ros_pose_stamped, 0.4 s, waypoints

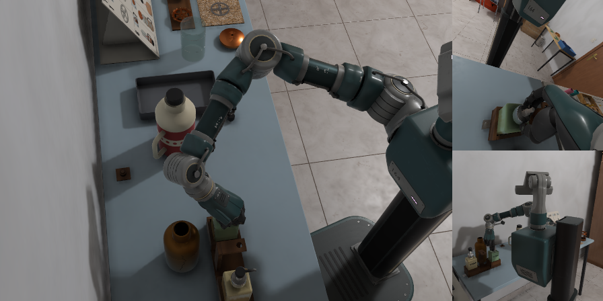R 507 -134 141, 1 -1 -100, -71 70 -1, 23, tips 12 27 123, 24 68 126, 6 61 123, -10 43 56, -22 42 51. Base. Camera 805 331 1357, -27 -45 -85, -90 43 6
pose: {position: {x: 0.5068, y: -0.1339, z: 0.1410}, orientation: {x: -0.388, y: 0.922, z: -0.006, w: 0.001}}
gripper: {position: 0.0228}
thumb: {thumb_x: 0.0122, thumb_y: 0.0270, thumb_z: 0.1234}
index: {index_x: 0.0235, index_y: 0.0684, index_z: 0.1256}
middle: {middle_x: 0.0058, middle_y: 0.0611, middle_z: 0.1231}
ring: {ring_x: -0.0100, ring_y: 0.0433, ring_z: 0.0555}
little: {little_x: -0.0218, little_y: 0.0416, little_z: 0.0509}
base: {forward: 0.0000, left: 0.0000, turn_left: 0.000}

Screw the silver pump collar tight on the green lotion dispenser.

pose: {position: {x: 0.5050, y: -0.1342, z: 0.1383}, orientation: {x: -0.303, y: 0.953, z: -0.003, w: 0.003}}
gripper: {position: 0.0060}
thumb: {thumb_x: 0.0249, thumb_y: 0.0499, thumb_z: 0.1165}
index: {index_x: 0.0205, index_y: 0.0514, index_z: 0.1206}
middle: {middle_x: 0.0058, middle_y: 0.0582, middle_z: 0.1230}
ring: {ring_x: -0.0101, ring_y: 0.0436, ring_z: 0.0553}
little: {little_x: -0.0207, little_y: 0.0399, little_z: 0.0527}
base: {forward: -0.0003, left: -0.0003, turn_left: -0.001}
